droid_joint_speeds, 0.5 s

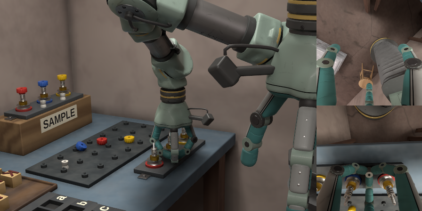R joints 119 21 108 135 74 60 18, 163 -507 15, 0 0 -100, 100 -10 0, 10, tips 0 -13 132, 11 6 132, -11 6 132. L joints 116 25 -86 98 -108 126 -58, 444 86 259, 0 0 -100, 0 -100 0, 142, tips 0 82 147, 71 -41 147, -71 -41 147. Torso joints 253. Base. Camera 826 362 468, -56 -78 -28, -81 59 -2

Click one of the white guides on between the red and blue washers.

[0.00, 0.00, 0.00, 0.00, 0.00, 0.00, 0.00, 0.86, 0.000, -0.036, 0.017, 0.044, 0.024, 0.028, -0.041, 0.024, 0.027, 0.00, 0.00, 0.00, 0.00, 0.00, 0.00, 0.00, 0.00, 0.000, 0.000, 0.000, 0.000, 0.000, 0.000, 0.000, 0.000, 0.000, 0.000, 0.000, 0.000, 0.000]
